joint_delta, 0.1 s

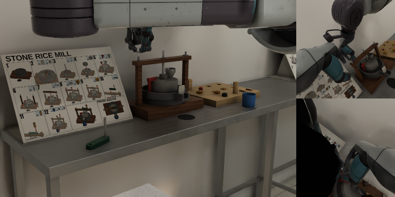R joints 133 20 -104 104 61 -71 87, 741 121 249, 4 2 -100, 99 11 5, 7, tips 24 37 134, 27 74 136, 9 54 84. L joints 113 76 -82 137 49 -45 56, 632 188 302, 34 -24 -91, -84 35 -41, 26, tips 22 -26 153, 22 -91 155, 9 -54 93. Torso joints 433. Base. Camera -373 957 419, 76 -60 -25, -62 -78 0

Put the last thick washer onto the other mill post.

R499498495503489496506493t501504498i500496498m500500500 L501501501501501499499499t500500500i500500500m500500500 B500500500
